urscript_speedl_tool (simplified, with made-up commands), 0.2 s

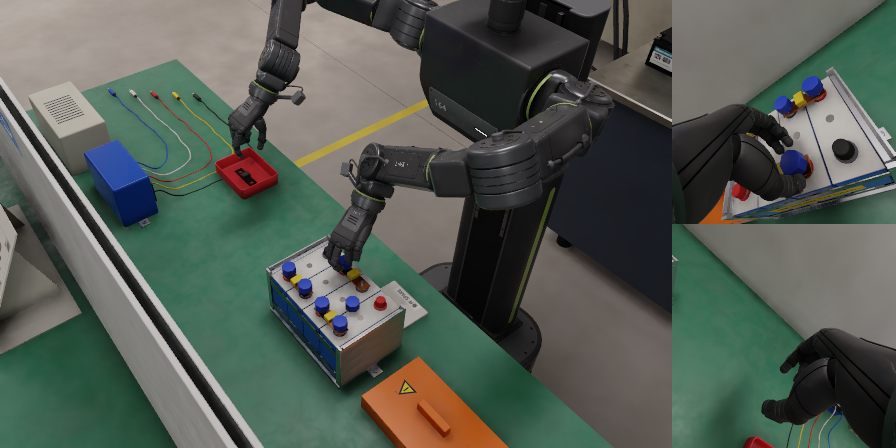R -186 839 1071, 0 100 0, -79 0 -61, 22, tips 12 15 105, 13 63 105, 5 36 62, -8 34 55, -18 33 50. L 17 896 809, 1 100 2, 61 -2 79, 32, tips 13 -16 104, 20 -61 105, 5 -61 105, -9 -34 56, -18 -32 50. Base. Camera 1055, 0 71 71, 100 0 0

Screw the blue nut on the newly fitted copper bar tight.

right: speedl(in_tool([-0.004, 0.000, 0.001, 0.00, 0.00, 0.00]), a=5)
right: rq_move(184)
right: set_thumb([0.000, 0.000, 0.000])
right: set_index([0.000, 0.000, 0.000])
right: set_middle([0.000, 0.000, 0.000])
right: set_ring([0.000, 0.000, 0.000])
right: set_little([0.000, 0.000, 0.000])
left: speedl(in_tool([-0.015, -0.004, -0.003, 0.09, -0.01, -3.40]), a=5)
left: rq_move(152)
left: set_thumb([0.000, 0.000, 0.000])
left: set_index([0.000, 0.000, 0.000])
left: set_middle([0.000, 0.000, 0.000])
left: set_ring([0.000, 0.000, 0.000])
left: set_little([0.000, 0.000, 0.000])
set_base([0.000, 0.000, 0.00])
